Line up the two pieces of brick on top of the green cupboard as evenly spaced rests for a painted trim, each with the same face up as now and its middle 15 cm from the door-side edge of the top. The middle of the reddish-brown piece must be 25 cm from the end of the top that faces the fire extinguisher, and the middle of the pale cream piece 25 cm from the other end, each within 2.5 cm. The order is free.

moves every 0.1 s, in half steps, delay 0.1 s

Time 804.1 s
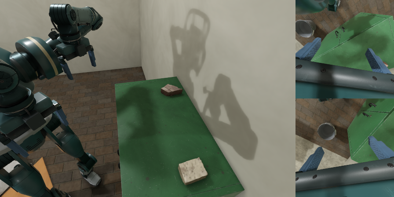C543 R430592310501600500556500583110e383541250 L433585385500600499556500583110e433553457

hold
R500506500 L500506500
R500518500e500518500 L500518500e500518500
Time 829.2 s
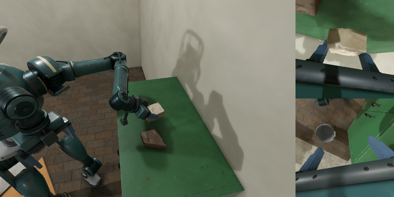C543 R430610310501600500556500583110e383561250 L507634376563570535451501587070e462596432

L449504589500490500500
L451510586502492500500
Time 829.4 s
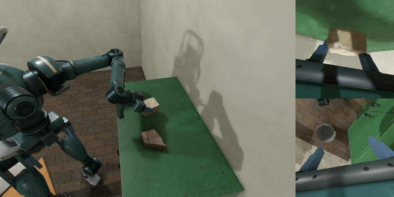C543 R430610310501600500556500583110e383561250 L501635386562570537448501585070e456596440

L463520568502494500500
L476530544e468490534
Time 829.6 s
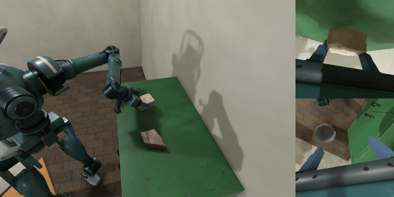C543 R430610310501600500556500583110e383561250 L497637394561569539446500584070e451595447

L488524520500498500500e483494515
L494508507
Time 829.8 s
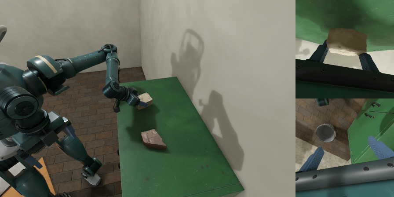C543 R430610310501600500556500583110e383560250 L496640397560570539446500584070e449594449

hold
hold
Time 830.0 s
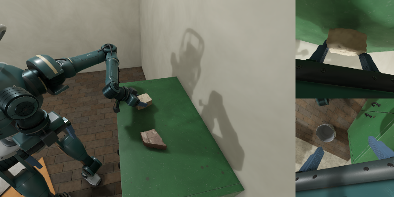C543 R430610310501600500556500583110e383560250 L496640397560570539445500584070e448594449

hold
hold
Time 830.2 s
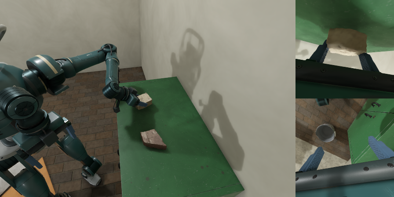C543 R430610310501600500556500583110e383560250 L496640397560570539445500584070e448594449

L500518500
L500538502
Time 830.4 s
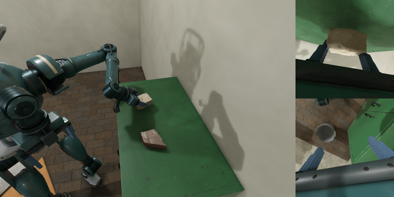C543 R430610310501600500556500583110e383560250 L496642397560570539445500584070e449595449

L500538502502500498500
L500528502500500498540
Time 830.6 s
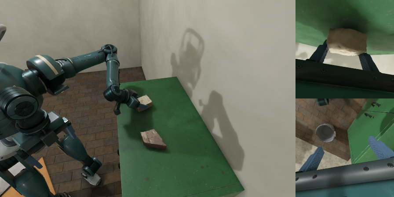C543 R430610310501600500556500583110e383560250 L496646397560569539445500584070e449596448

L500514500
L500506500
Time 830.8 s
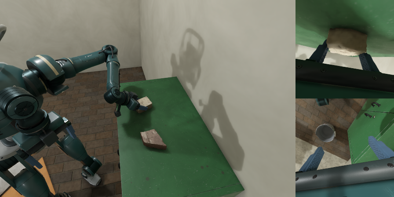C543 R430610310501600500556500583110e383560250 L496648397561569539445501584080e449596448

hold
hold
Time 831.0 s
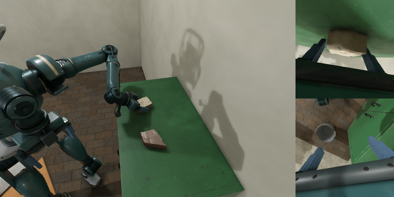C543 R430610310501600500556500583110e383560250 L496648397561569539445501584098e449596448

hold
hold
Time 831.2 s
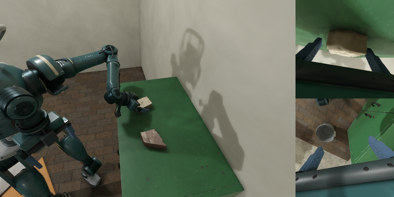C543 R430610310501600500556500583110e383560250 L496648397561569539445501584110e449596448

hold
hold
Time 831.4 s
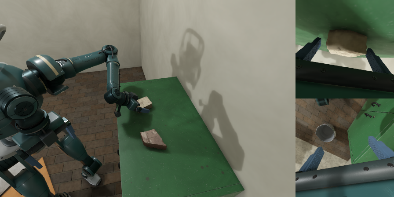C543 R430610310501600500556500583110e383560250 L496648397561569539445500584110e449596448

hold
L496474497500500502500
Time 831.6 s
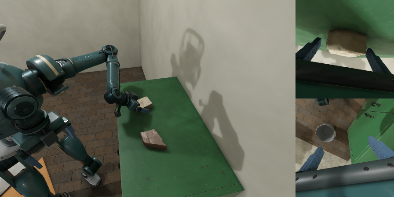C543 R430610310501600500556500583110e383560250 L496648397561569539445500584110e449596448

L491446494499500504500
L488434491491500512500
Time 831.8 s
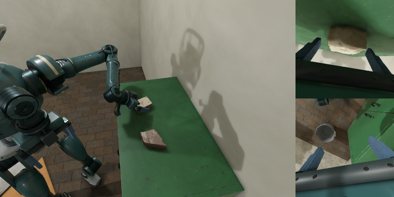C543 R430610310501600500556500583110e383560250 L495643396560570539445500584110e449595449

L484434488485498521500
L481438486484498525500
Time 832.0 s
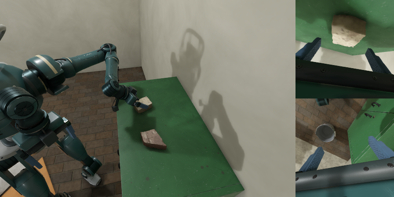C543 R430610310501600500556500583110e383560250 L493635395554577535445500584110e448593450

L477444483482500527500
L475448483482500527500
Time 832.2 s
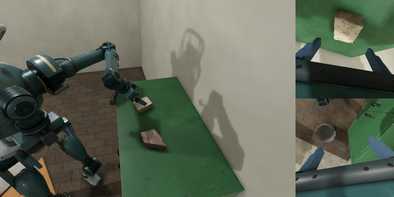C543 R430610310501600500556500583110e383560250 L491629393546584530445500584110e448592450

L473448482482498527500
L474448480485498523500
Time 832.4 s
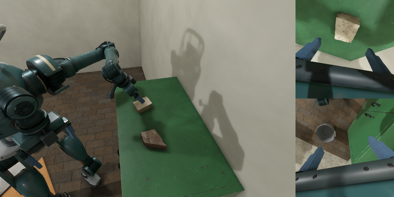C543 R430610310501600500556500583110e383560250 L488623392537590524445500584110e448591449

L475452483488500520500
L484470488494500511500
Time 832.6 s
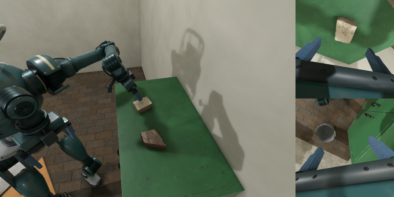C543 R430610310501600500556500583110e383560250 L485618390530593520445500584110e450590448

hold
hold
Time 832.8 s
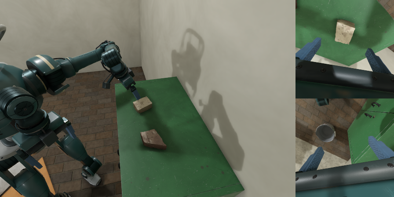C543 R430610310501600500556500583110e383560250 L484616389529594519445500584110e450590447

hold
hold
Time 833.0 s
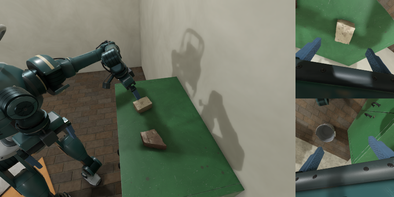C543 R430610310501600500556500583110e383560250 L484616389529594519445500584110e450590447

hold
hold
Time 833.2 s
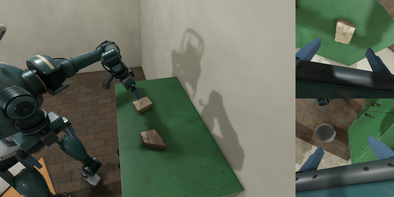C543 R430610310501600500556500583110e383560250 L484617389529594519445500583110e450590447

hold
hold
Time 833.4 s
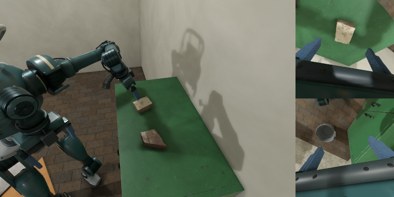C543 R430610310501600500556500583110e383560250 L484617389529594519445500583110e450590447

hold
hold
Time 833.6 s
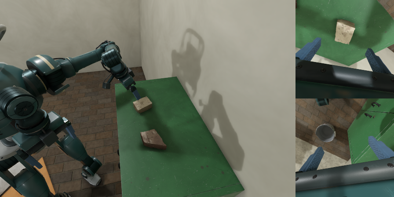C543 R430610310501600500556500583110e383560250 L484617389529594519445500583110e450590447

hold
hold
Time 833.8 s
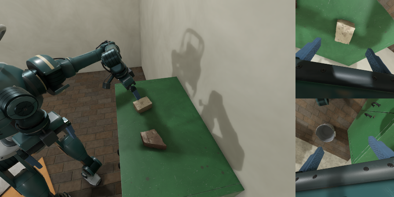C543 R430610310501600500556500583110e383560250 L484617389529594519445500583110e450590447

hold
hold
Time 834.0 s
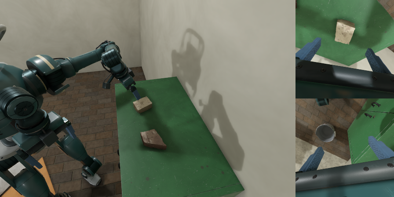C543 R430610310501600500556500583110e383560250 L484617389529594519445500583110e450590447

hold
hold
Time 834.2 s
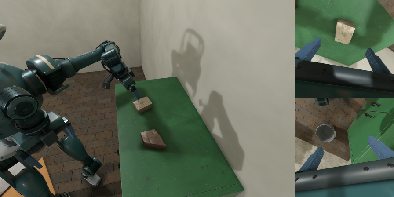C543 R430610310501600500556500583110e383560250 L484617389529594519445500583110e450590447

done
